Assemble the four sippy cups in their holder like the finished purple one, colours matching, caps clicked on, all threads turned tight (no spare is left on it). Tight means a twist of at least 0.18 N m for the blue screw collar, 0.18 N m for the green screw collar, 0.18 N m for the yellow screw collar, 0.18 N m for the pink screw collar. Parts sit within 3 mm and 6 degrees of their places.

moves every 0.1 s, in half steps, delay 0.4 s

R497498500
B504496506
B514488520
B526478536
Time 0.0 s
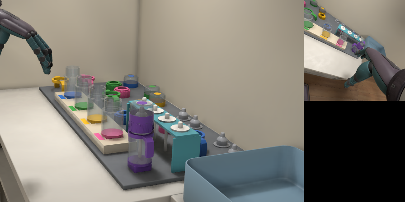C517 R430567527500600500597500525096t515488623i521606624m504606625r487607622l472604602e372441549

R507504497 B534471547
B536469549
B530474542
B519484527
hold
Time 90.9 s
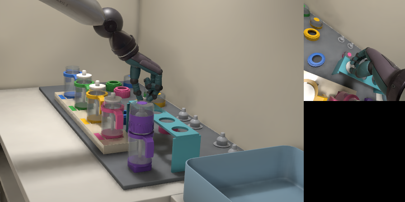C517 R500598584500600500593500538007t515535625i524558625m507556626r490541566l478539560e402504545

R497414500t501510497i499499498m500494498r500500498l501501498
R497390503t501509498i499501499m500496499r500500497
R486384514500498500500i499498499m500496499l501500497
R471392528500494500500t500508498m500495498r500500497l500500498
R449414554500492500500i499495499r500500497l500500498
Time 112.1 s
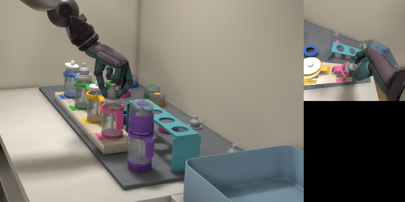C517 R480589565505600505600495501024t515524625i524564626m506563625r490543556l478541551e377492544

R535452492l500500502
R564480487t500501500i500499500r500501504
R592510480499500498500t500501500l501500502
R609526479
R616534479497502497500r500500502l500500502
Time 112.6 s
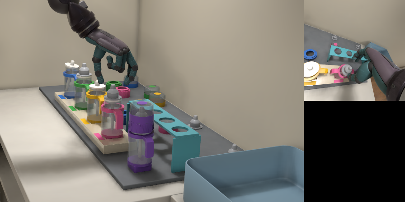C517 R481579565505600505600495500051t515513624i524580625m506579625r490540561l478540555e372491545

R616536479r500499501l500500502
R616536479499502496500
R615536477498500494500r500499501e600572484
R618536477
R616538479
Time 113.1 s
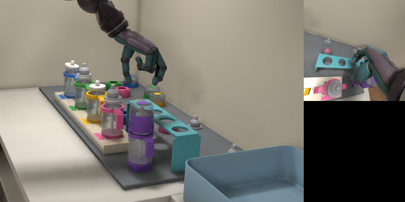C517 R501580561505600504600495500049t515514624i524579625m506579625r490541565l479539557e390497541

R616538479497502497500
R615542480496502495500
R610548481
R603556481
R587566484499500496500
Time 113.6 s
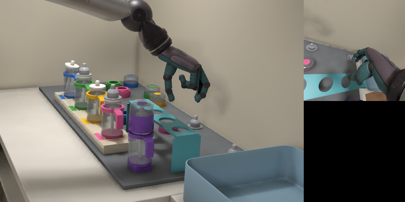C517 R528589556507600503600493500049t515514624i524579625m506579625r490540566l478539559e413514538

R568570489
R542562492499502496500
R520548497497502497500
R506526498
hold
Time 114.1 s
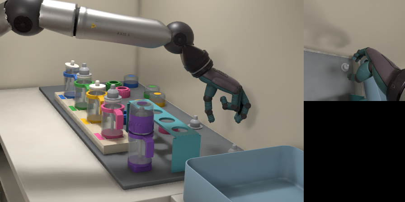C517 R553601552508600501600492500049t515514624i524579625m506579625r490540566l478539559e432542541

hold
hold
hold
hold
R496498501
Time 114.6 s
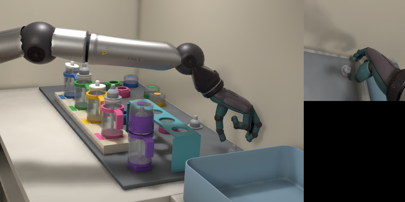C517 R559611551510599500599490499049t515514624i524579625m506579625r490540566l478539559e437556544

hold
R496498501
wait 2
R497520500t500505500i500495500m500495500
R497544500
R497556500t500505500i500495500
R497548500t500504500i500495500m501495500
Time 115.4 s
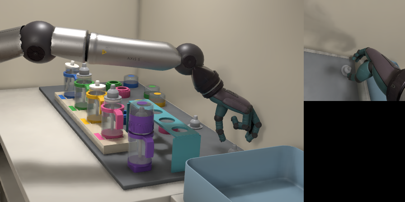C517 R558611551510599500599490499049t515514624i524579625m506579625r490540566l478539559e437556544

R497528500t500504500i500495500m501495500
Rt500504500i500495500m500495500
R497500500t500504500i500495500m500495500
Rt500505500i500495500m500495500
Rt500505500i500495500m500495500
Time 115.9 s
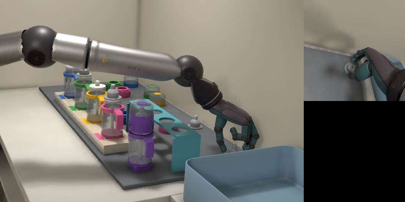C517 R559619551510599500599490499039t515520625i524573625m506573625r490540566l478539559e438559544

R497494500t500505500i500495500m500495500
R494472502t499501500i499499500m500499500
R489446506500498500500t500506498i499498499m500498499r500500499
R470416514500496500500t500511497i499497499m500497498r500500497l501500498
R448404524500496500500t501513497i499495499m500495498
